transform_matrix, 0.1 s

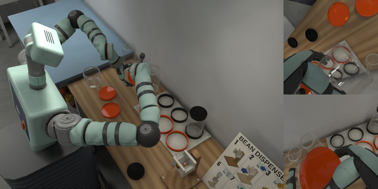R 506 -71 269, -5 85 -53, 63 -38 -67, 81, tips 12 -19 99, 18 93 101, 3 93 104. L 498 -29 253, 87 -3 -49, 45 44 78, 81, tips 16 12 102, 19 -92 102, 4 -92 104. Base. Camera 7 -872 1173, 37 57 -74, 84 -54 0
right matrix: 0.773 0.632 -0.047 0.506 0.364 -0.382 0.849 -0.071 0.519 -0.674 -0.526 0.269; gripper: 0.081; thumb: 0.012 -0.019 0.099; index: 0.018 0.093 0.101; middle: 0.003 0.093 0.104
left matrix: -0.190 0.450 0.873 0.498 0.896 0.443 -0.033 -0.029 -0.402 0.775 -0.487 0.253; gripper: 0.081; thumb: 0.016 0.012 0.102; index: 0.019 -0.092 0.102; middle: 0.004 -0.092 0.104
base: 0.000 0.000 0.000

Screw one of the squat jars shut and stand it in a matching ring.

right matrix: 0.775 0.630 -0.053 0.505 0.363 -0.375 0.853 -0.070 0.517 -0.680 -0.520 0.268; thumb: 0.012 0.015 0.105; index: 0.016 0.063 0.105; middle: 0.005 0.074 0.105
left matrix: -0.193 0.453 0.870 0.494 0.896 0.443 -0.033 -0.027 -0.401 0.773 -0.492 0.254; gripper: 0.077; thumb: 0.013 -0.020 0.104; index: 0.017 -0.056 0.105; middle: 0.004 -0.071 0.106
